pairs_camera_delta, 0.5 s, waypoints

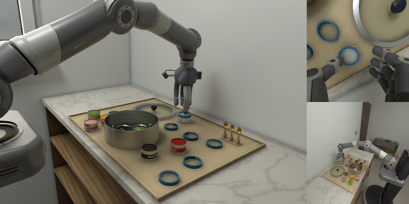R 138 12 1101, -1 93 37, -3 -37 93, 66, tips 0 -46 176, 30 43 178, 0 43 178, -30 43 178. Base. Camera 1300, 1 -95 -32

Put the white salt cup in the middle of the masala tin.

position x=+1 y=+16 z=-20 rotation rx=-2.5 ry=-0.1 rz=+0.2 grip=-1 thumb thumb_x=+0 thumb_y=+1 thumb_z=+0 index index_x=+0 index_y=+0 index_z=+0 middle middle_x=+0 middle_y=+0 middle_z=+0 ring ring_x=+0 ring_y=+0 ring_z=+0 | base forward=+0 left=+0 turn_left=+0.0
